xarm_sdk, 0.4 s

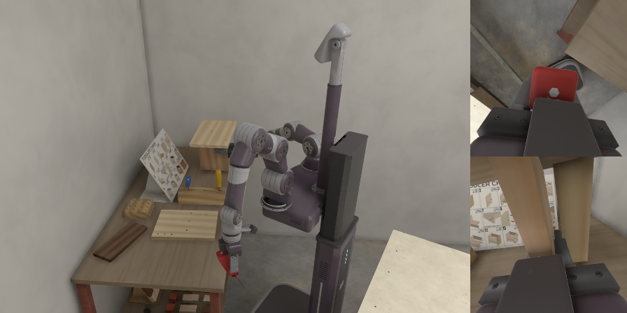R 731 -293 919, 91 42 -3, 42 -90 10, 22. L 89 469 929, 0 1 -100, 77 -64 0, 46. Base. Camera -517 1320 1908, 51 -73 -45, -82 -57 0
right.set_servo_cartesian([731.2, -293.3, 919.4, 104.2, -83.9, 100.6])
right.set_gripper_position(202)
left.set_servo_cartesian([89.2, 468.8, 929.4, -179.8, -0.5, 50.4])
left.set_gripper_position(414)
base.move(0.0, 0.0, 0.0)

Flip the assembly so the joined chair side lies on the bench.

right.set_servo_cartesian([729.1, -289.3, 931.1, 90.6, -65.1, 114.9])
right.set_gripper_position(0)
left.set_servo_cartesian([88.0, 469.2, 930.0, -180.0, -0.6, 50.4])
left.set_gripper_position(324)
base.move(0.0, -0.1, 0.0)
